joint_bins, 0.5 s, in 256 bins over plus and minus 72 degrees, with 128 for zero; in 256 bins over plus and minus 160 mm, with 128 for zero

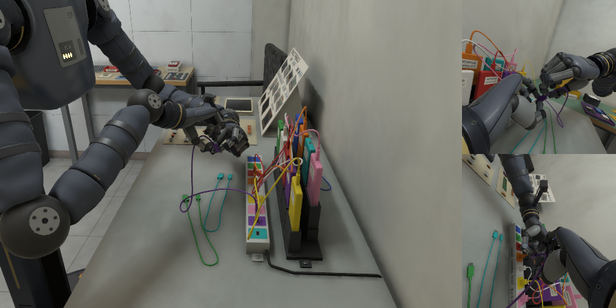R joints 24 28 -60 127 5 -57 4, 435 30 898, 55 8 -83, 36 87 33, 4, tips 18 33 106, 18 61 108, 6 44 74, -10 40 66, -21 39 60. L joints 20 32 -40 85 134 -54 -45, 441 25 877, -40 -85 -34, -71 52 -47, 1, tips 18 -35 106, 18 -58 107, 6 -45 63, -10 -43 56, -22 -42 50. Torso joints 705. Base. Camera 517 -775 1265, -5 90 -44, 100 6 1

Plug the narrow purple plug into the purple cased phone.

128 128 128 127 128 129 128 0 128 132 128 129 122 128 128 128 128 128 128 128 128 128 128 128 128 128 128 128 128 128 0 128 128 128 128 128 128 128 128 128 128 128 128 128 128 128 128 128 128 128
